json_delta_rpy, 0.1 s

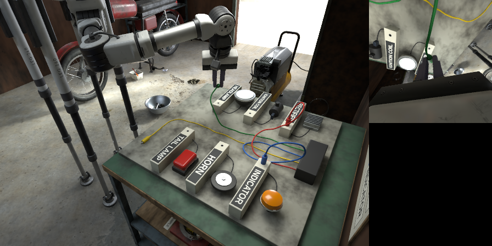R 784 84 151, -10 15 -98, -82 -57 0, 12. Base. Camera 1157 -576 558, -50 61 -61, 80 60 -6

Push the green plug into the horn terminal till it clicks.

{"arm": {"position": {"x": 12.8, "y": -18.2, "z": 3.7}, "rotation": {"roll": -3.3, "pitch": -3.2, "yaw": 4.9}, "grip": 0.00}}
